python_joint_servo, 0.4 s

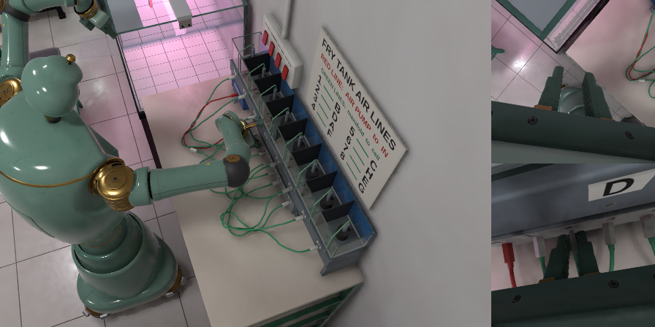R joints 99 43 -116 95 73 -75 118, 597 -297 50, 48 -25 -84, -47 -88 -1, 12. L joints 122 53 -74 117 150 -134 115, 433 238 383, 35 0 -94, 1 -100 0, 26. Torso joints 317. Base. Camera -122 -835 1351, 41 33 -85, 65 -76 2
right.servo_j([1.729, 0.746, -2.026, 1.659, 1.279, -1.308, 2.057])
right.gripper.move(0.012)
left.servo_j([2.128, 0.929, -1.288, 2.034, 2.625, -2.344, 2.014])
left.gripper.move(0.026)
torso.move(0.317)
base.move(0.000, 0.000, 0.000)

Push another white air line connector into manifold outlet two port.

right.servo_j([1.735, 0.730, -2.044, 1.617, 1.274, -1.277, 2.037])
right.gripper.move(0.000)
left.servo_j([2.122, 0.924, -1.289, 2.028, 2.619, -2.343, 2.012])
